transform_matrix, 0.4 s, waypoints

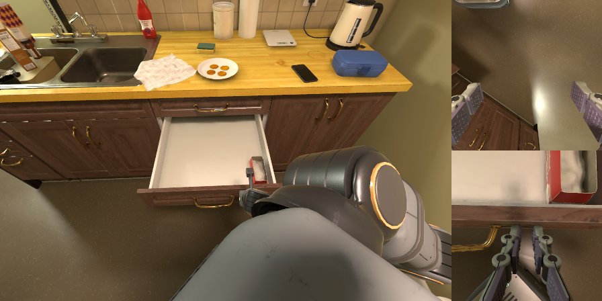R 258 -351 714, 36 -36 -86, -71 -71 1, 14. L 402 338 1093, 0 0 -100, 0 100 0, 106. Camera 102 -55 1409, 41 -46 -79, -74 -67 0
right matrix: 0.611 -0.707 0.357 0.258 -0.606 -0.708 -0.364 -0.351 0.510 0.006 -0.860 0.714; gripper: 0.014
left matrix: -1.000 0.000 -0.002 0.402 0.000 1.000 0.000 0.338 0.002 0.000 -1.000 1.093; gripper: 0.106

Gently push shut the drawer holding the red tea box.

right matrix: 0.529 -0.708 0.468 0.367 -0.532 -0.706 -0.467 -0.460 0.661 -0.002 -0.751 0.711
left matrix: -1.000 0.000 -0.003 0.402 0.000 1.000 0.002 0.337 0.003 0.002 -1.000 1.093
